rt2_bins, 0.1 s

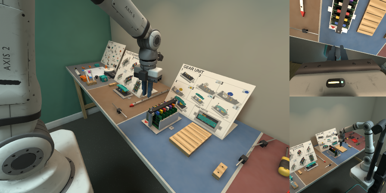R 484 73 231, 1 0 -100, 38 -92 0, 15. Base. Camera 171 -338 517, 51 70 -51, 82 -58 3

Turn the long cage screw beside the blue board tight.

0 126 128 131 128 128 128 221 128 128 128
